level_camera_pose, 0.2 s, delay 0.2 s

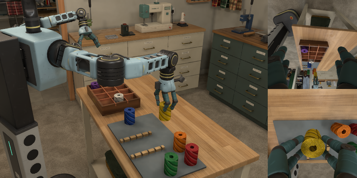R 138 577 1025, 0 100 0, 42 0 -91, 38, tips 19 -26 131, 19 28 131, -19 27 131, -19 -27 131. L -300 497 1675, 24 88 -41, 86 0 50, 112, tips 19 66 131, 19 -66 131, -19 -66 131, -19 66 131. Base. Camera 748, 0 44 90, 100 0 0
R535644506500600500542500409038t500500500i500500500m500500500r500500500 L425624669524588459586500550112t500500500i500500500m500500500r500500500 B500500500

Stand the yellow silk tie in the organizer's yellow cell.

R520643534500600500543500409024t500511498i500483496m500483495r500516496 L425624669524588458586500550112
